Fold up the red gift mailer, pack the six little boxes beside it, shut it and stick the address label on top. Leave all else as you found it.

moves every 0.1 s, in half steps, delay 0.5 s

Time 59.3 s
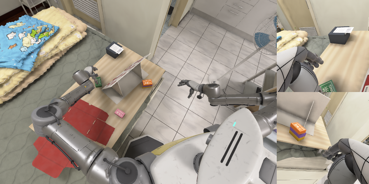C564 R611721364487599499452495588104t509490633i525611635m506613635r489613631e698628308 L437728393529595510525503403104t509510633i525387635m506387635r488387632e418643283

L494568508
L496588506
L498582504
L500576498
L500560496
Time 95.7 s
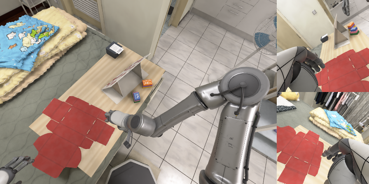C564 R481676281495600493416500555104t509490633i525611635m506613635r489613631e574575288 L386679229504598520476520405075t511495634i525404635m506404636r489403631e370599113

hold
hold
hold
hold
hold
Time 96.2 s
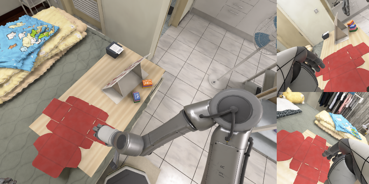C564 R472676268495600493415500553104t509490633i525611635m506613635r489613631e567575278 L378679214504598520478520405075t511495634i525404635m506404636r489403631e365599101

hold
hold
hold
R504500500 L504500500
R502508498e498510500 L502506498e498508504
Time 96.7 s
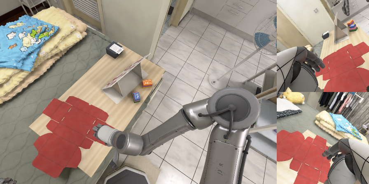C564 R473676268495600493415500553104t509490633i525611635m506613635r489613631e566574278 L378679214504598520478520405075t511495634i525404635m506404636r489403631e365599100

R502520498e498522500 L502518496e498520504
R502532498e498534500 L502532498e498534504
R502542498e498544502 L504542500e496540508
R504554498e498556506 L504552500e496544512
R504554500e498556506 L504552500e496544510
